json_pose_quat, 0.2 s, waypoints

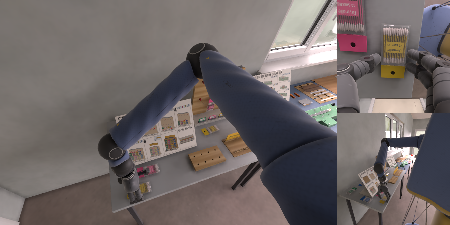R 413 129 803, 0 -5 -100, -98 -20 1, 53, tips 0 -39 177, 15 37 178, -15 37 178. Base. Camera 138 -8 1594, 71 -5 -70, -8 -100 0
{"arm": {"position": [0.413, 0.129, 0.803], "rotation": [0.017, 0.774, -0.632, 0.016], "gripper": 0.053, "thumb": [0.000, -0.039, 0.177], "index": [0.015, 0.037, 0.178], "middle": [-0.015, 0.037, 0.178]}, "base": [0.000, 0.000, 0.000]}

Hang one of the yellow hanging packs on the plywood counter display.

{"arm": {"position": [0.413, 0.129, 0.809], "rotation": [0.011, 0.777, -0.629, 0.021], "gripper": 0.036, "thumb": [0.000, -0.030, 0.175], "index": [0.015, 0.032, 0.177], "middle": [-0.015, 0.032, 0.177]}, "base": [0.000, 0.000, 0.001]}
